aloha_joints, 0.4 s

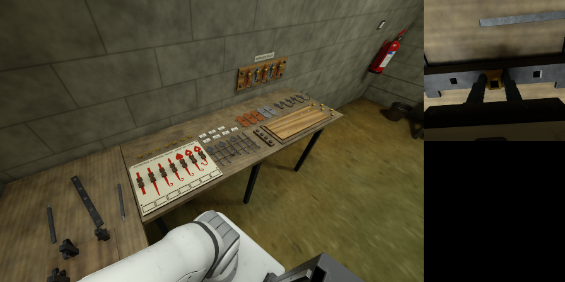R joints -88 35 122 0 23 16, 73 437 65, 0 0 -100, 96 -29 0, 31. Torso joints 539. Base. Camera -22 89 774, 48 -53 -70, -74 -67 0
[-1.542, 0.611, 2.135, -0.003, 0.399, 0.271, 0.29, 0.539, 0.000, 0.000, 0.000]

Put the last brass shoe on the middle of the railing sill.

[-1.542, 0.611, 2.134, -0.002, 0.401, 0.270, 0.40, 0.539, 0.000, 0.000, 0.000]
